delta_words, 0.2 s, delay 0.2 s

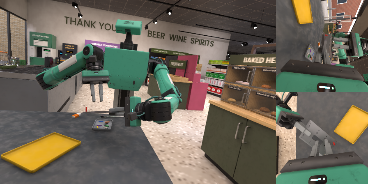R -153 171 660, 25 89 -37, -92 9 -39, 20. L -80 211 632, -86 26 43, -12 -94 31, 6. Camera 343, 2 18 98, 99 -11 0

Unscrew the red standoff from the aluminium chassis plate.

R left 17 down 4 away 1 tipaway 13 cw 45 tipright 15 L up 1 tipaway 0 close 6
